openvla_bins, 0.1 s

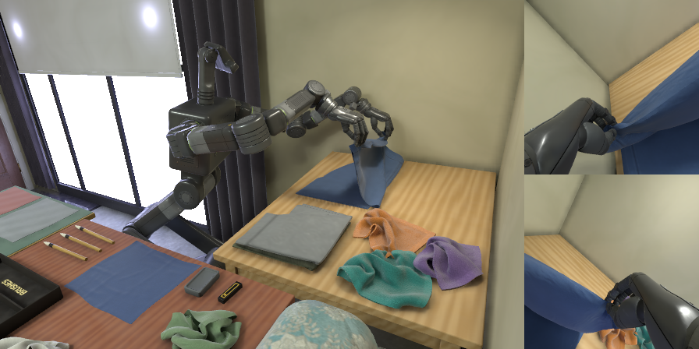R 321 -111 1217, 30 91 28, 87 -14 -48, 0, tips 16 49 120, 23 59 126, 4 55 125, -12 50 122, -28 51 109. L 520 -162 1553, 23 92 32, -89 7 46, 0, tips 15 -49 120, 22 -60 126, 2 -58 126, -13 -51 122, -28 -53 109. Base. Camera 1413, -7 -92 -40

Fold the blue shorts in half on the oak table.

127 128 128 128 128 128 0 128 128 128 128 128 128 128 128 128 128 128 128 128 128 128 127 128 128 128 128 128 0 128 128 128 128 128 128 128 128 128 128 128 128 128 128 128 122 130 128
